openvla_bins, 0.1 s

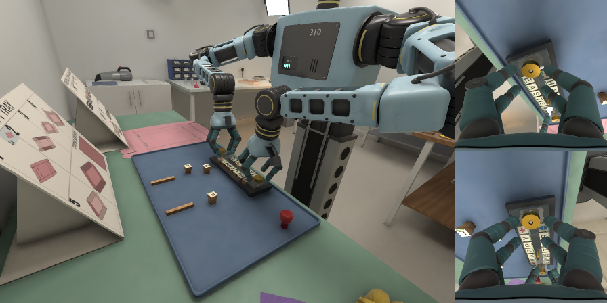R -13 -5 721, 2 97 26, 92 -13 38, 36, tips 19 -25 131, 19 27 131, -19 24 131, -19 -25 131. L 86 61 598, -9 78 61, -98 3 -18, 38, tips 19 26 131, 19 -28 131, -19 -25 131, -19 24 131. Base. Camera 374, 6 -90 -44

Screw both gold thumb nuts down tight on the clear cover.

128 122 125 128 128 128 76 128 128 128 128 128 128 128 128 128 128 128 128 129 124 125 128 127 128 75 128 128 128 128 128 128 128 128 128 128 128 128 128 128 128
